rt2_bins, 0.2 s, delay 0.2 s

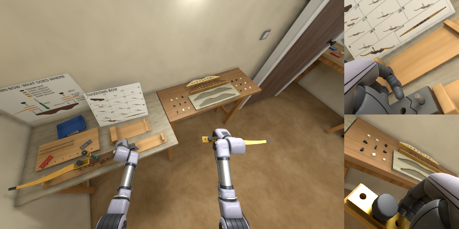R 516 -278 205, 0 -1 -100, 100 0 0, 33, tips 15 23 124, 23 70 125, 5 70 125, -12 43 56, -28 40 51. L 505 323 71, 0 0 -100, -86 -51 0, 19, tips 15 -22 108, 23 -69 110, 5 -43 69, -11 -40 61, -27 -38 56. Base. Head 0 58. Camera 229 0 968, 53 0 -85, 0 -100 0

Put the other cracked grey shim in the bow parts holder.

0 128 128 128 128 128 128 208 128 128 128 128 128 128 128 128 128 128 128 128 128 128 128 128 128 134 128 128 128 247 128 128 128 128 128 128 128 128 126 128 128 127 128 128 127 128 128 128 128 128
